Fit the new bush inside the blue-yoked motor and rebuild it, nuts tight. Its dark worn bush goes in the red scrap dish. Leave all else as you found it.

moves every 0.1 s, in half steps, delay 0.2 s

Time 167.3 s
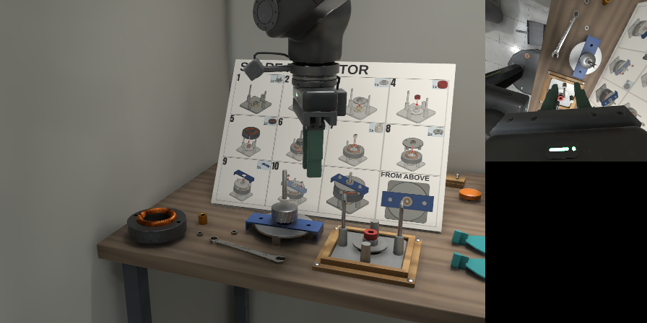C517 R526562432499600500495500600031e560447369

R573520478498482499500
R551548487498482499500
R527574495501482498500
R510586497501484498500
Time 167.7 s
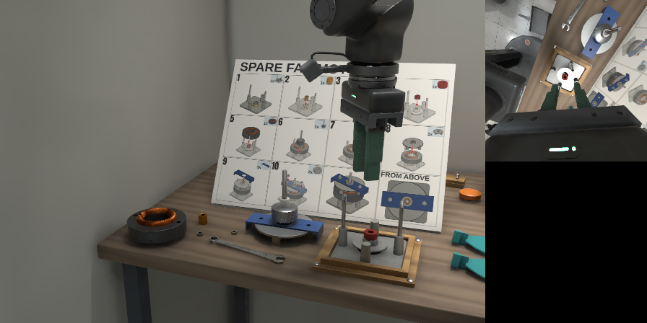C517 R544563427499600500482500598031e570444362

R501576498500488500500
R501554498500492500500
R503526500
R501508498500498500500
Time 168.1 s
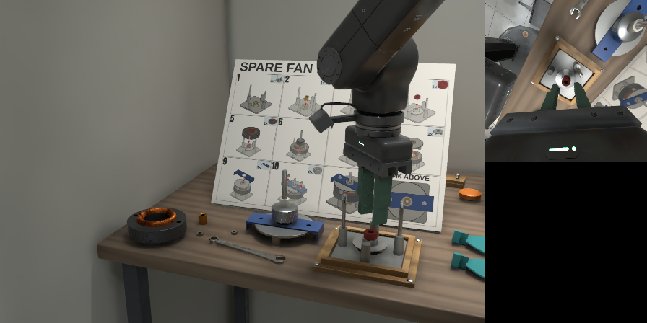C517 R546580427500600500471500596031e564447372

hold
R501498498
hold
hold
hold
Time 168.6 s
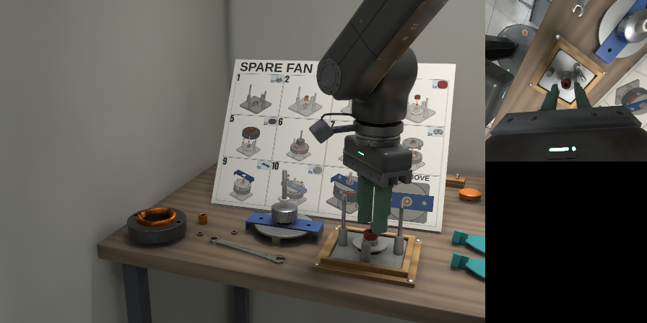C517 R546582427500600500470500595031e562449375

R500516500
R498534499
R498534499
R501520498
R503508500
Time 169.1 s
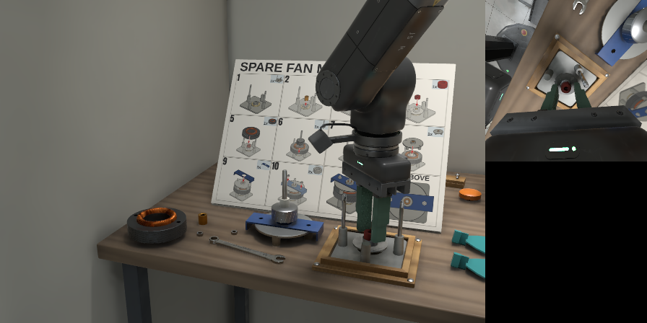C517 R546587427500600499470501595031e559450378

hold
R501500498
R501500498500500500469
hold
hold
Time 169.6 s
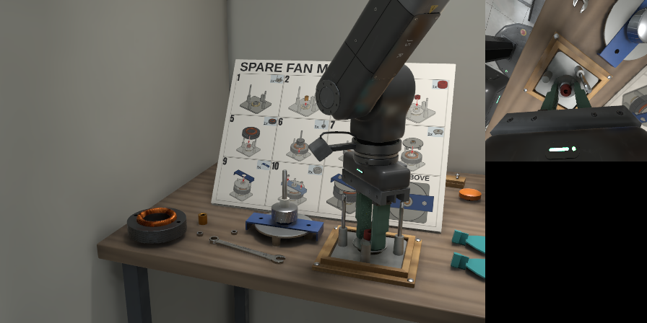C517 R546589427500600500470500595031e558451380

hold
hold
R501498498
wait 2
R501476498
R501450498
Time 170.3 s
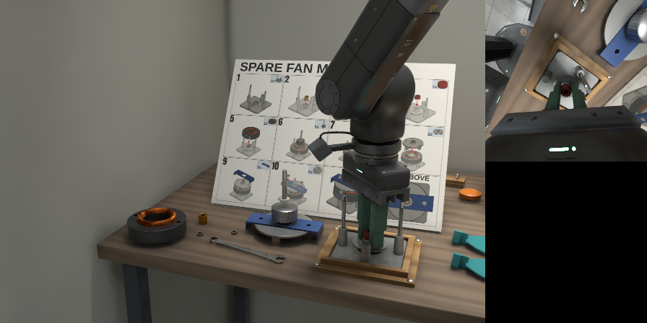C517 R546589427500600499470501595021e558451380

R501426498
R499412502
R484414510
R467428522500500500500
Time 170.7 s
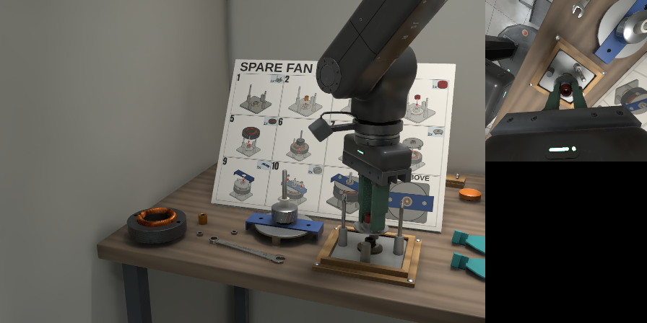C517 R546579427500600500470500595022e563448373

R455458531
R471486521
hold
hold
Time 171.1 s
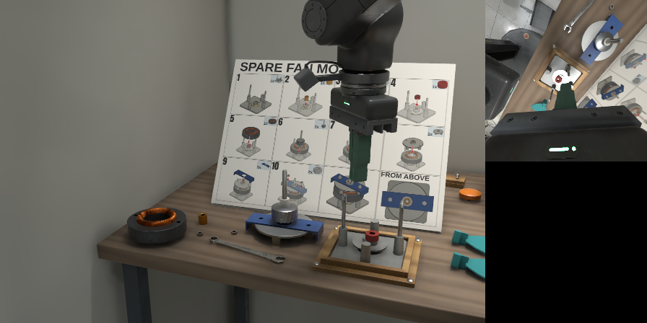C517 R539564431500600500470500595000e567446366

R513516490500500500540
R526534483500500500540
R534556476502500501540
R534568476502500501540
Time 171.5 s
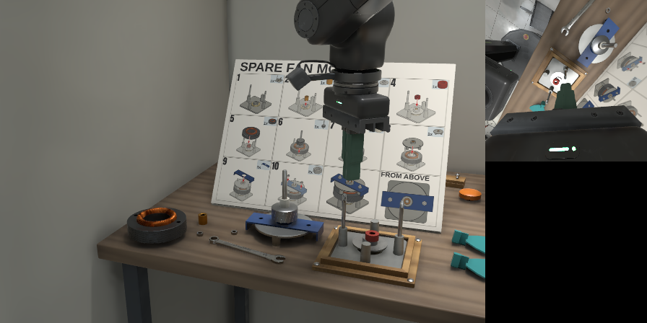C517 R539565432500600500470500595000e566446367

R524562483
R512546491
R505524497
hold
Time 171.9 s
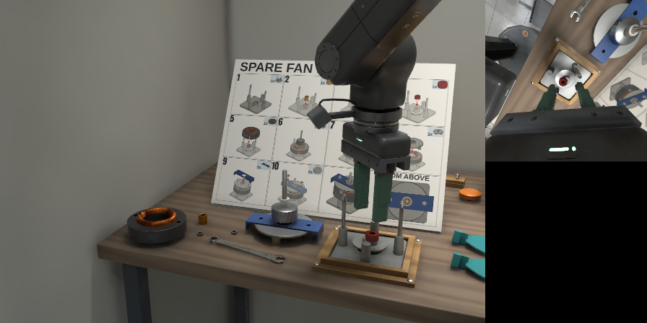C517 R545579427500600500470500595042e563447372

hold
hold
R501500498
hold
hold
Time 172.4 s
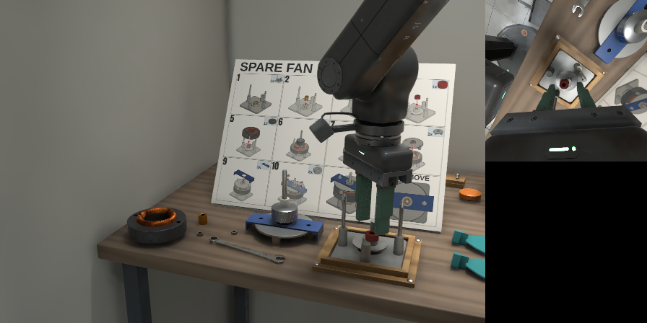C517 R546582427500600500470500595042e562448374

hold
R502518501
R502534504
R502532501
R500520500
R501510498
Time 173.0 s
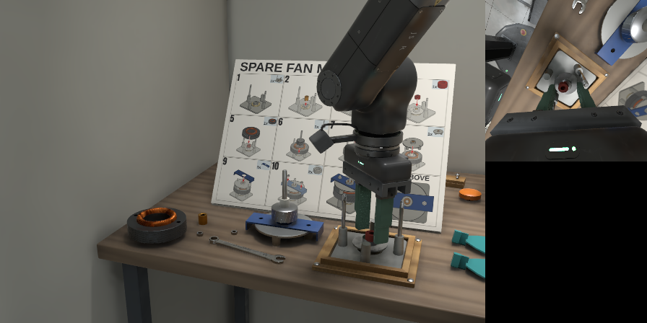C517 R546587427500600500470500595042e560450378

hold
hold
R501500498500500500460
R501500498500500500460
R501500498500500500460
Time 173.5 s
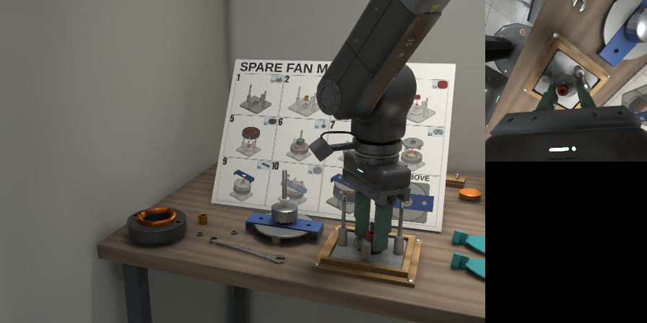C517 R546589427500600500470500595042e558451380

R501498498500500500467
hold
hold
hold
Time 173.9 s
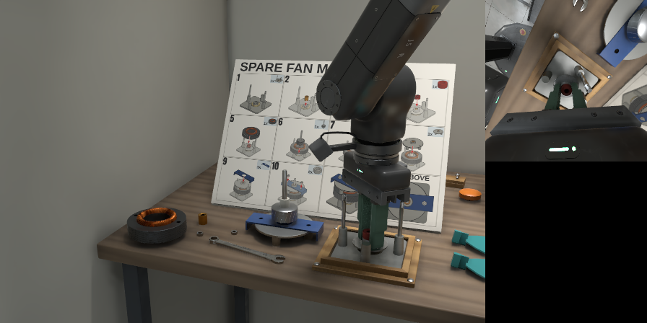C517 R546589427500600500470500595021e558451380

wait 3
R503476500
R502452501
R500426500
R497412500
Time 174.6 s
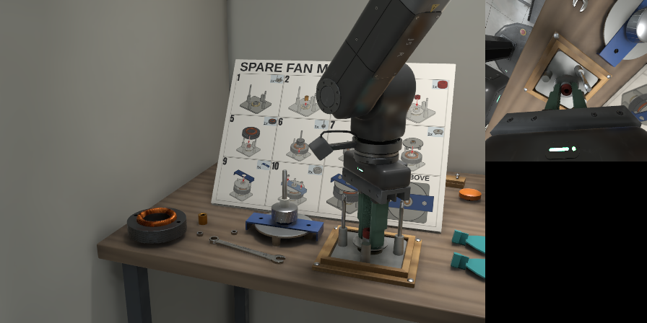C517 R546587427500600500470500595021e559450379

R485414509
R468426521
R445454538
R426478552
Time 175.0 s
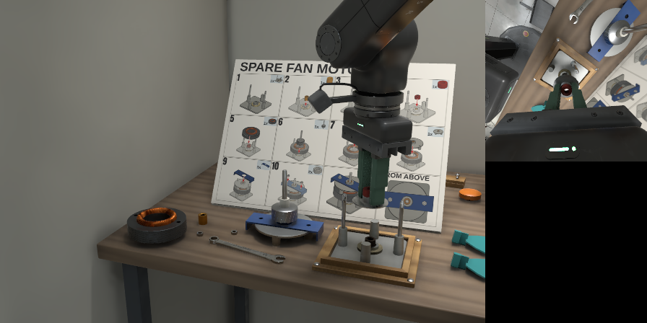C517 R545570428500600501470499595021e567446366

R416494559
R415498560
R416498559
R417498557
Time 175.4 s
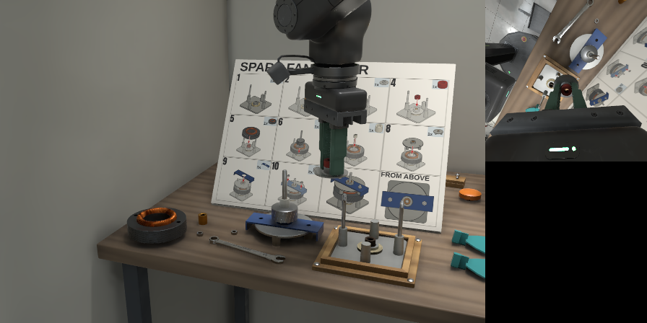C517 R530563438500600500470500595021e561448372

R417498557
R416500556
R418506555
R424516552
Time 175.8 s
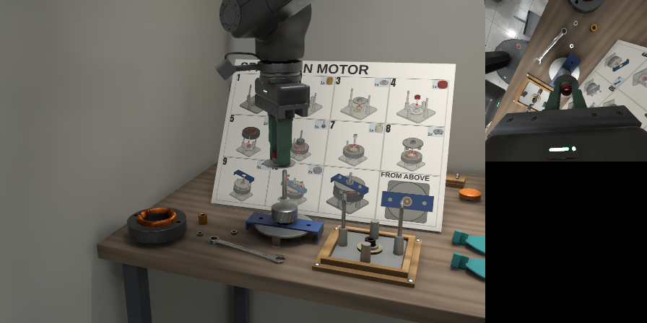C517 R511563451500600500470500595021e549454383

R444542540
R466568524
R484588510
R496594502
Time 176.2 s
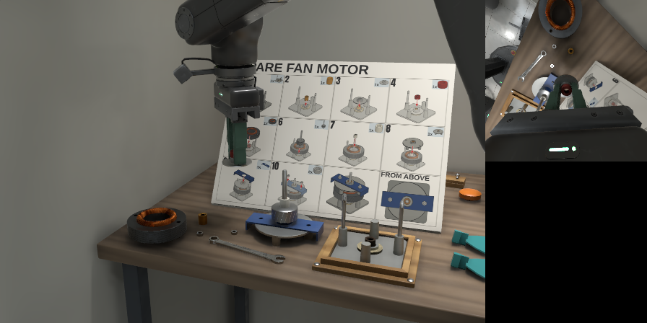C517 R494568462501600500470500595021e537464393

R501584498
R504564498
R504542498
R502526497
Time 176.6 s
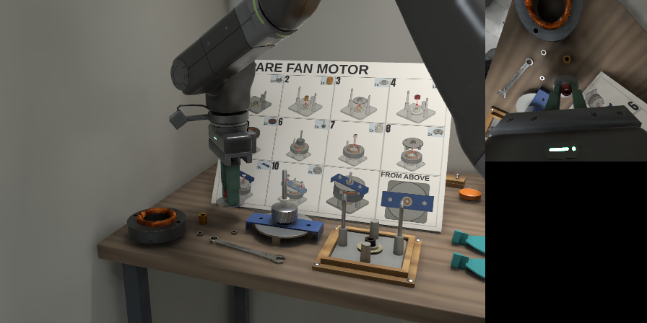C517 R492587463500600500470500595021e530472400

R501512498
R501502498500500500510
hold
hold
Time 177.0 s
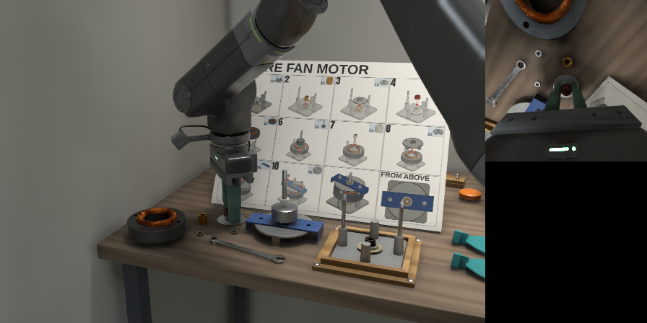C517 R492594463500600500470500595021e528475402

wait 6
R500498497
hold
R501498498
hold
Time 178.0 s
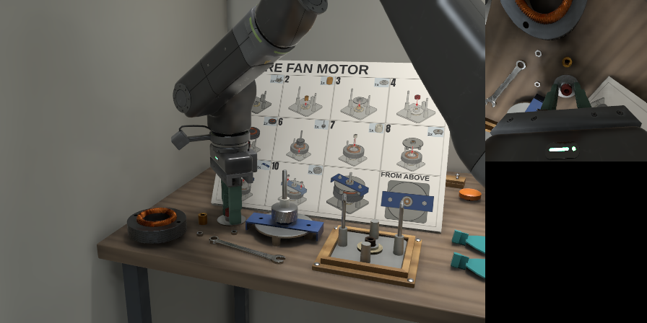C517 R492594463500600500470500595031e528475402

R501494498
R501476498
R501454498
R501434498
R501420498
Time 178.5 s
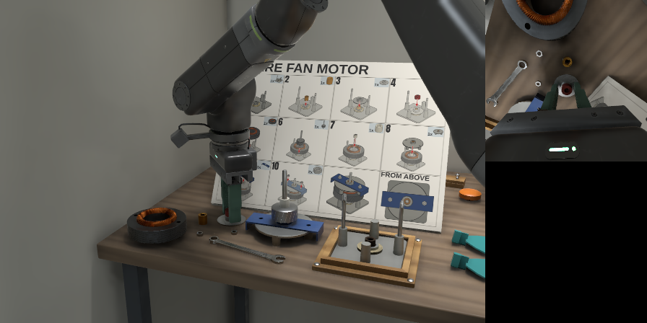C517 R492592463500600500470500595031e529474401

R505408497
R513406490500500500497
R534426476
R555450462
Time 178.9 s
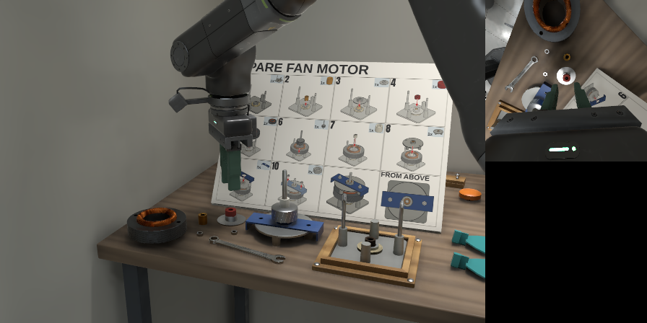C517 R492578463500600500470500595031e534467396

R572474450
R583492443
R587500438
R587500438
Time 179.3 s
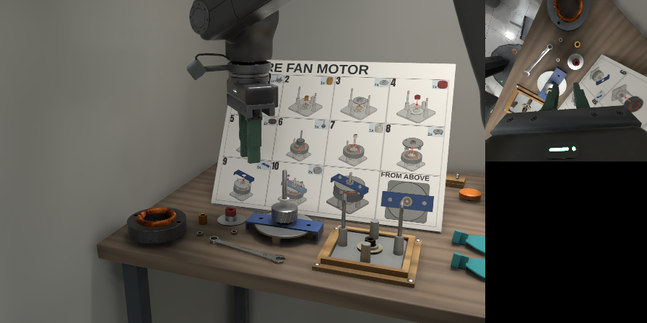C517 R503564456500600500470500595028e544458387

R587500438
R587500438
R587502441
R586504443
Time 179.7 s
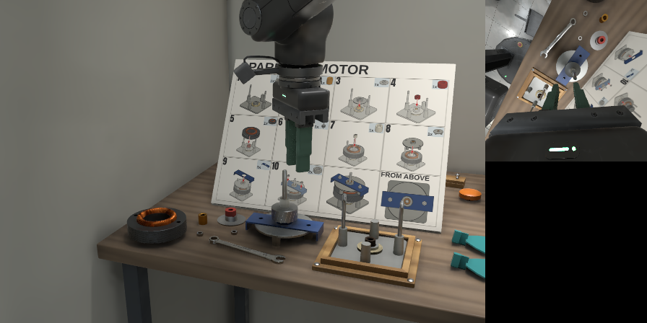C517 R522564443500600500470500595028e556450376

R578518446
R564538454
R541564471
R521580486
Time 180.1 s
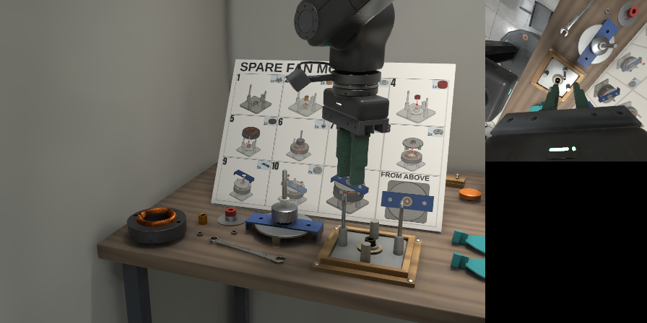C517 R540566431499600500470499595028e566446366

R509574495
R504552498
R501526498
R501508498
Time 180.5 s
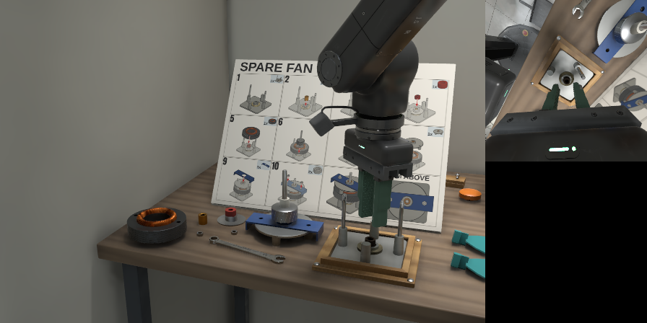C517 R546580427500600500470500595028e562448374

hold
hold
hold
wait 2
R499510502
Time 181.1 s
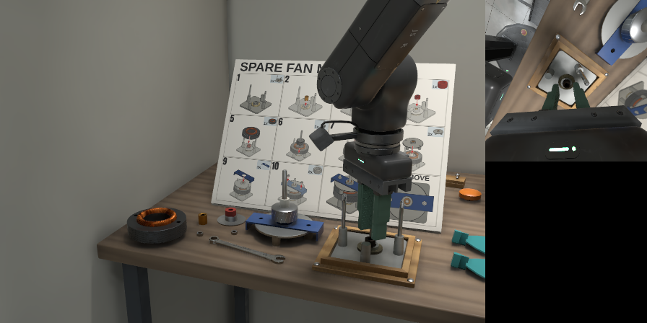C517 R546585427500600500470500595028e560449377

R499520502
R500520503
R503514500
R501506498
hold
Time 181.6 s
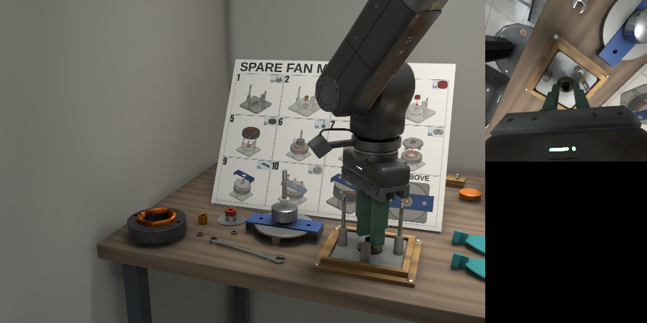C517 R546588427500600500470500595028e558451380

hold
R501500498500500500472
hold
hold
hold
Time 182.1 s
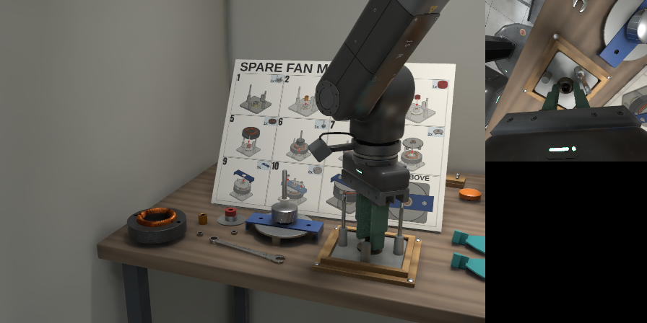C517 R546589427500600500470500595028e558451381

hold
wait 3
R503494500
R503484500e500484500
R501468498e499468502
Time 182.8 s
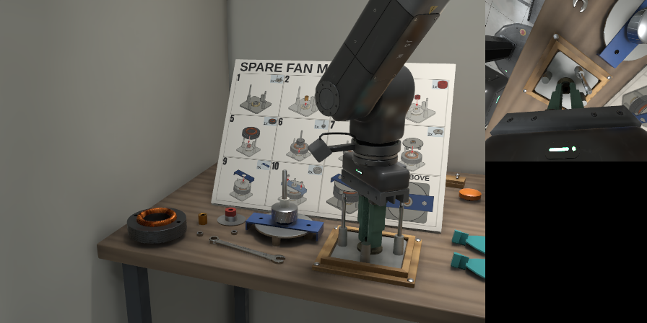C517 R546589427500600500470500595014e558451381

R500454500e501456498
R501446498e506454492
R501448498e505454494
R501456498e501458498
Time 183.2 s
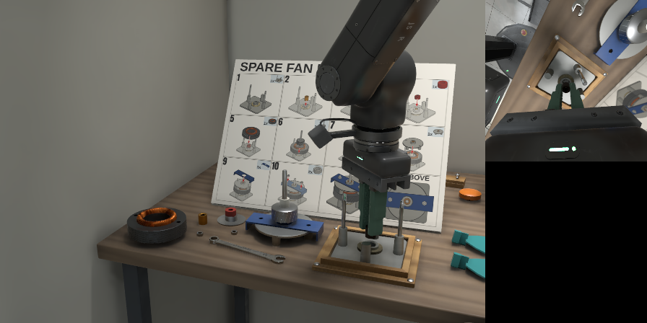C517 R546583427500600500470500595014e558445380

R500460500e499460502
R503460500e499460502
R503460500e498460503
R501468498e494462511
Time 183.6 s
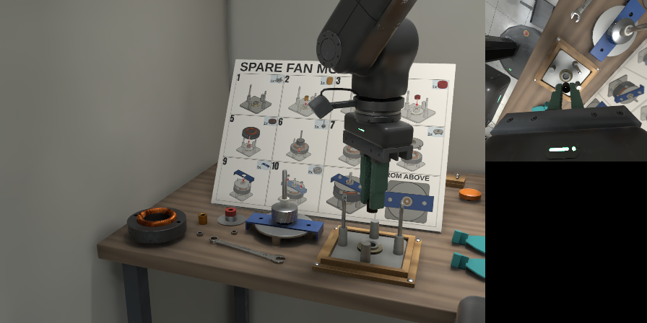C517 R546572427500600500470500595014e559436379

R501484498e493476509
hold
hold
hold
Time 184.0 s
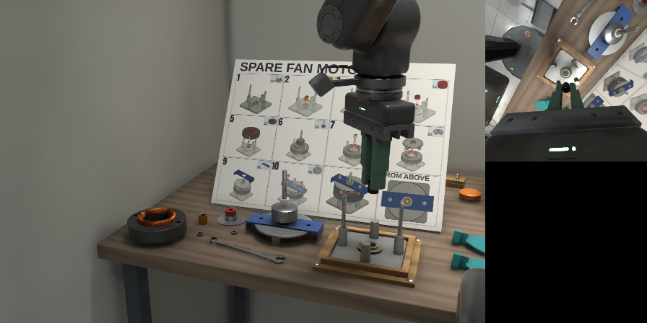C517 R546566427500600500470500595014e558428381

hold
R506480515499504502500
R511458531499508502500
R517440546500514503500
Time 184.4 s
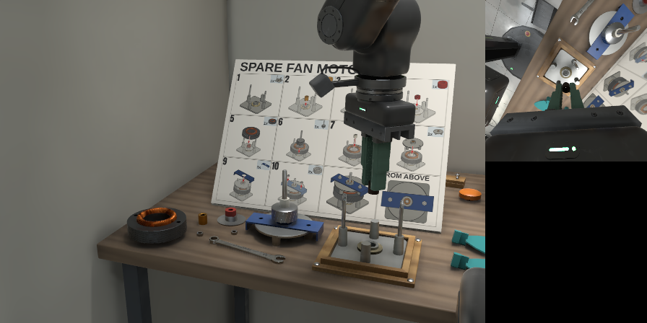C517 R546566427500600500470500595014e558428381

R522428556500516503500
R523422561499516504500
R522420563499518504500
R523420564499518504500
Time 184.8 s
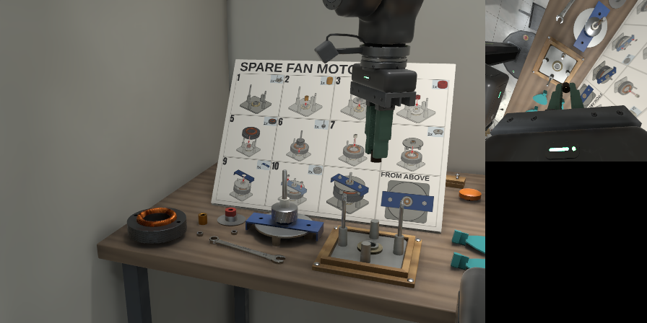C517 R549554437498600500479500598014e564426377

R523422564500518503500
R525426568500518503500
R524432573499518504500
R525440581501518506500
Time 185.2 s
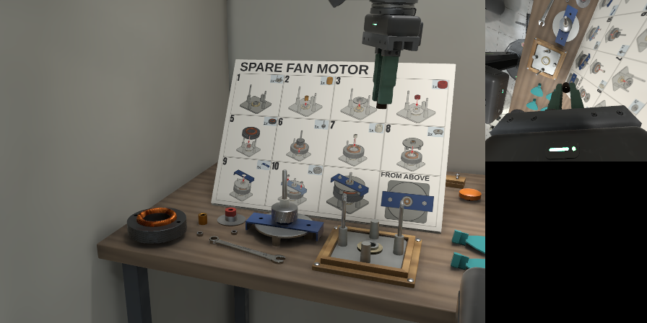C517 R554537451494600500492500600014e569425376

R526448587501518506500
R526458589501516508500
R527468592503516510500
R527478595503514510500
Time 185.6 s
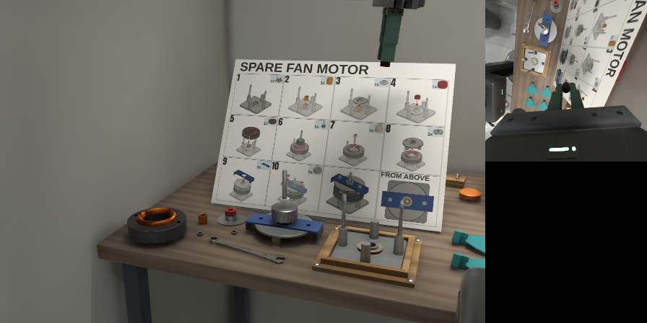C517 R559524469491600500506500600014e571427384

R525486598503514512500
R523496600503514512500
R525506598504516511500
R524524593506516512500
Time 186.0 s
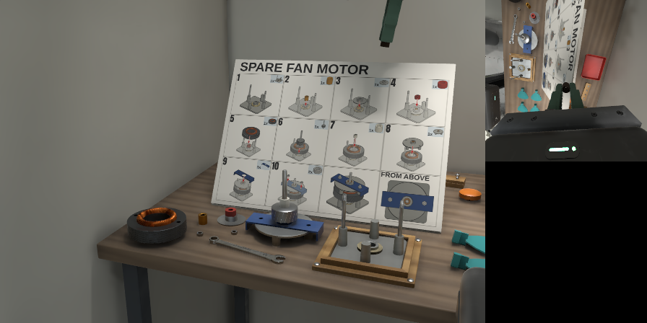C517 R564519490483599502517501599014e573434399

R522540586506516512500
R518562568504510511500
R515582550
R508594529503502502500
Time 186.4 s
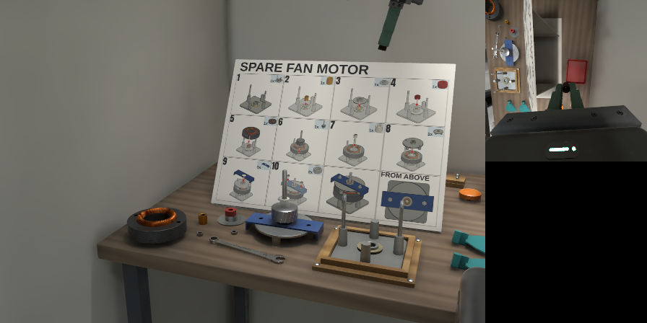C517 R569524511475597507528500596014e575446416

R503600512503502502500
R502600501502500504500
R502600497
R501600496502500501500
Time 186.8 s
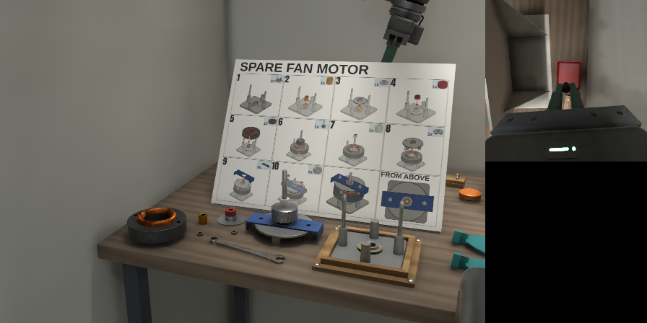C517 R570541519472596509530500595014e577456426

R500594497503500502500
R500574497
R502552497
R501526496
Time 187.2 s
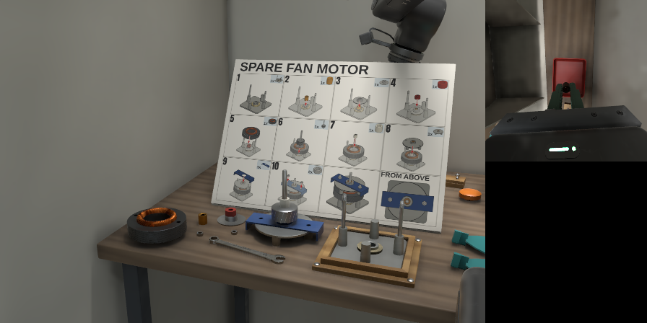C517 R570566519470595509530500595014e577464433

hold
hold
hold
hold
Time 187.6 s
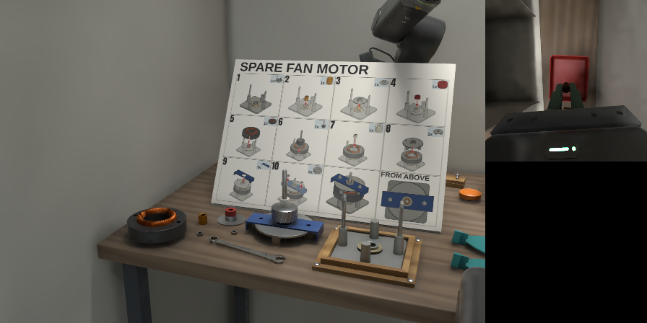C517 R570573519469595510530500595014e577467435

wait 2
R501518498
R501540498
R504552498
R504550498
R502544497
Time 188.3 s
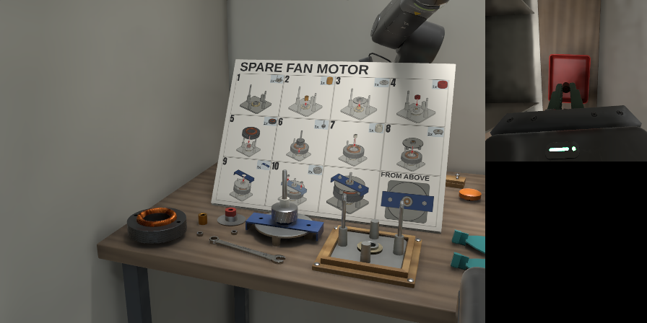C517 R570576519469595510530500595014e577470437

R502538497
R502528497
R501520498
R501508498
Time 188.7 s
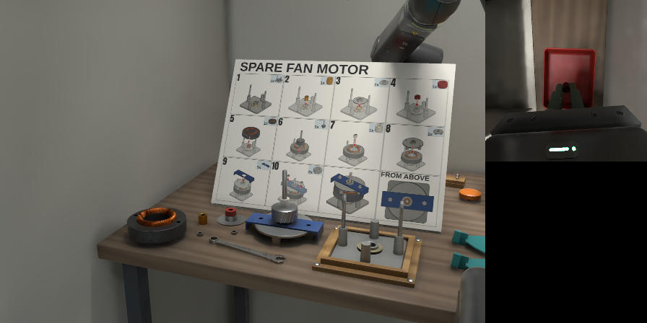C517 R571588519469595510530500595014e577475440

R501500498500500503514
hold
R500498497500500500500
R500498497
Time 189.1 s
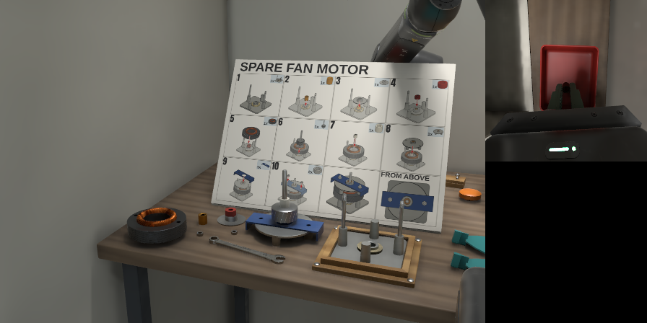C517 R571591519469594510530500595014e577477441

hold
hold
hold
hold
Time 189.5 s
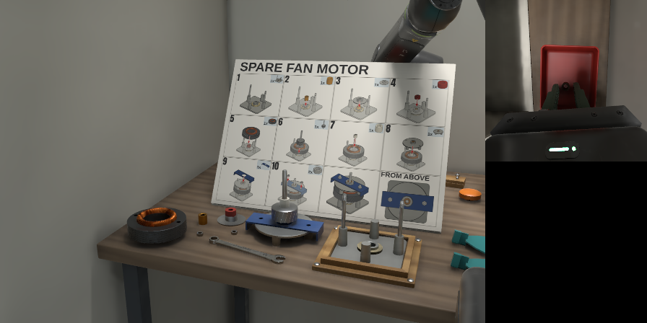C517 R571591519469595510530500595028e577477441

R500476497
R500452497
R502434497
R502426497498500499500
R501410498500500497500
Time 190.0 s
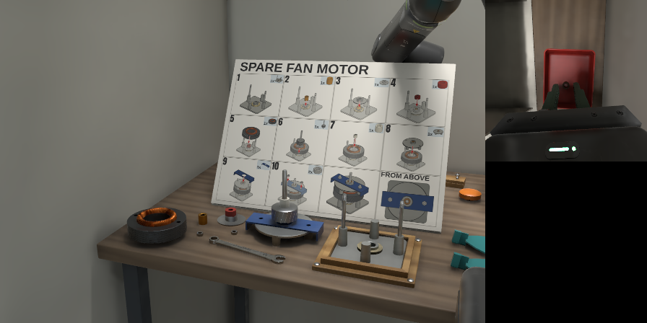C517 R571586519469594510530500595028e577474440

R501396498500500497500
R502390497500500497500
R502392497498500496500
R500392497
